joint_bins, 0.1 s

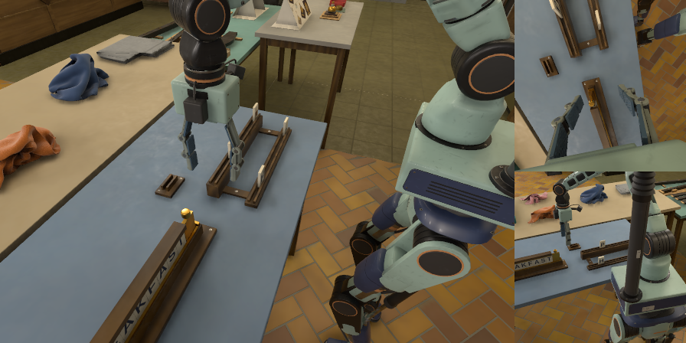R joints -9 39 42 96 -30 57 -38, 436 324 219, 1 0 -100, -99 -16 -1, 80. Torso joints 424. Base. Camera 149 693 612, 34 -67 -66, -88 -47 2

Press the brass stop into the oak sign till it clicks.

done
